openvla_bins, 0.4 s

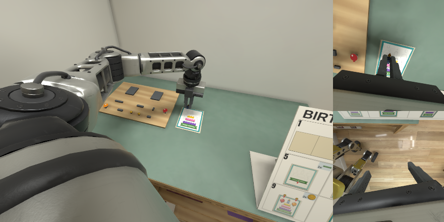R 388 279 123, 0 72 69, 100 5 -5, 100. L 99 -26 639, 0 72 69, 95 21 -22, 9. Base. Head 49 44. Camera 1324, 0 -72 -69

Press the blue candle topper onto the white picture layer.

128 128 128 128 128 128 231 144 142 139 128 128 128 14 128 128 128 128 128
